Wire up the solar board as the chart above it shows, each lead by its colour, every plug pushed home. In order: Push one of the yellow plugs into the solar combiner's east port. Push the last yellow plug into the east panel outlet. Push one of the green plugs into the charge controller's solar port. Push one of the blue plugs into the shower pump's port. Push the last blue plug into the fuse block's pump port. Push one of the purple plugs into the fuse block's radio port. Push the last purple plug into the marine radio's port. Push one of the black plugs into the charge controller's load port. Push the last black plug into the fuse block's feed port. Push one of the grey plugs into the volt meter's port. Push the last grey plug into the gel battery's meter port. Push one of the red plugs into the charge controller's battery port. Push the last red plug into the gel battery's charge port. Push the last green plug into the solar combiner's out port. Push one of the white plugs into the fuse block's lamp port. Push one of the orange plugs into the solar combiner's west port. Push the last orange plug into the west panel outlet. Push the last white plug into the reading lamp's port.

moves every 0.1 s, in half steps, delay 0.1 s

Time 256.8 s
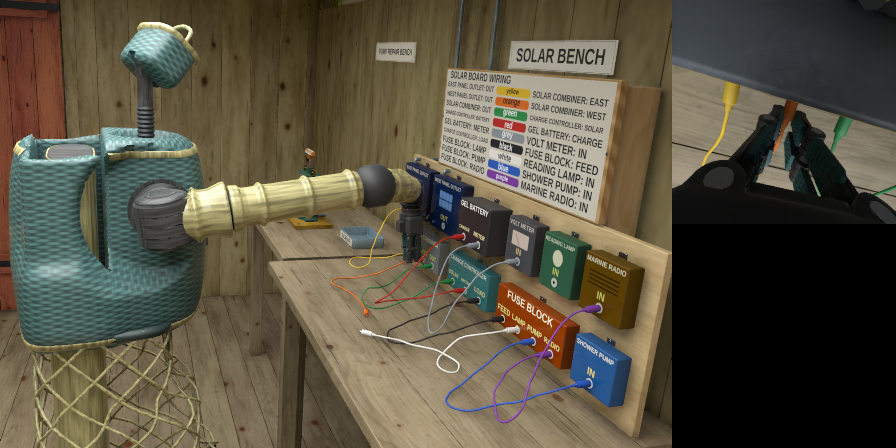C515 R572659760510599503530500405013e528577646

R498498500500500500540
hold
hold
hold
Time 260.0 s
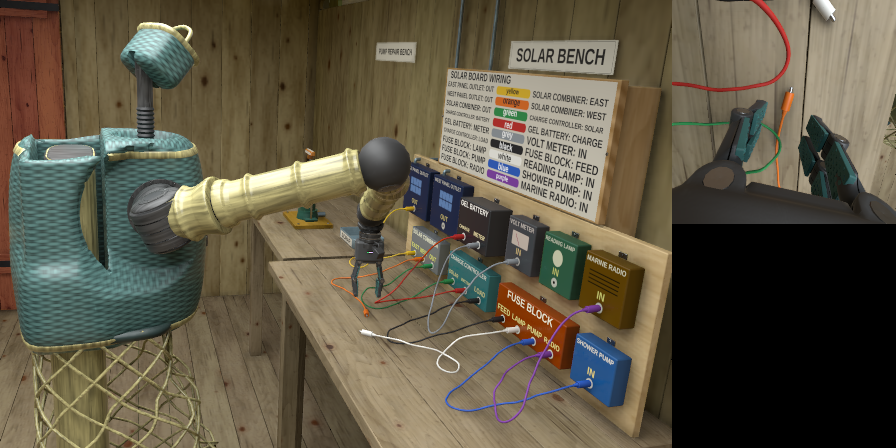C515 R531663686500600490400500496054e528552584

hold
R501516494500500500469
R501532490
R501542496500498500500
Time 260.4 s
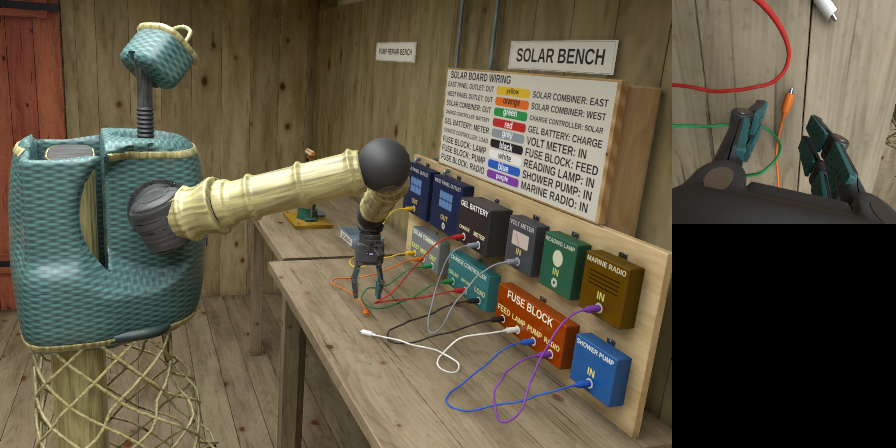C515 R531665686500600490400500496050e528553584

R501542504
R498536508
R499528506
R500518502
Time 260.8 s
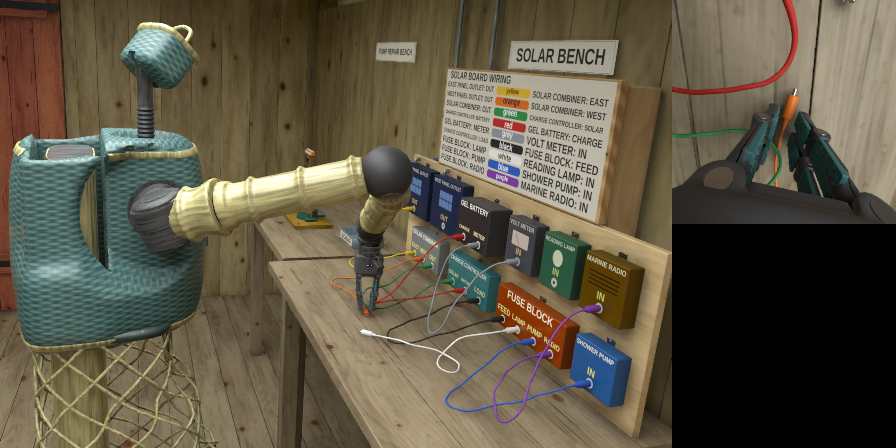C515 R531674686500600490400500495023e530557586

R500510502
R498504501
hold
hold
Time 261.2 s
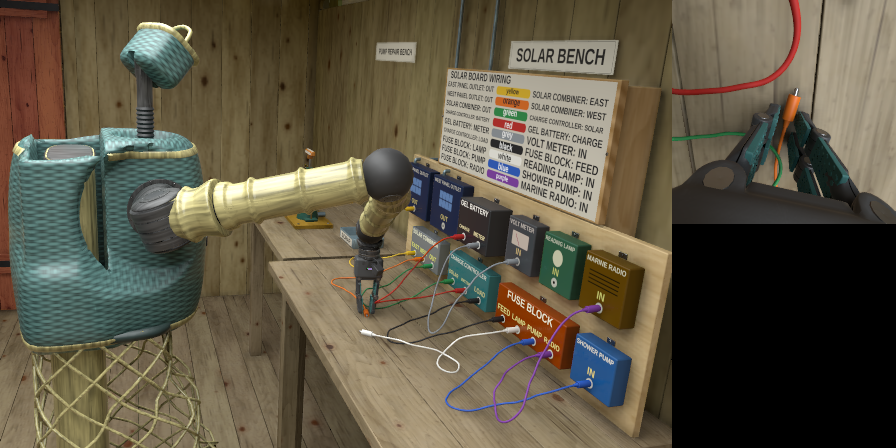C515 R531676686500600490400500495022e531559587

hold
R500502502500500500490
R500502502500500500490
R500502502498500500482
hold
